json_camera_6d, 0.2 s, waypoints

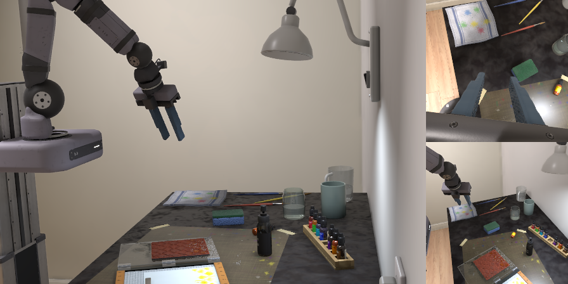R -120 -20 1778, 30 80 52, 83 5 -56, 45. Camera 524, -5 -99 -15
{"arm": {"position": [-0.120, -0.020, 1.778], "rotation": [0.475, -0.601, 0.643, 0.827, 0.055, -0.560], "gripper": 0.045}}

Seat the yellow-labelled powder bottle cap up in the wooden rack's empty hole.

{"arm": {"position": [-0.081, 0.013, 1.761], "rotation": [0.522, -0.576, 0.628, 0.796, 0.067, -0.601], "gripper": 0.045}}
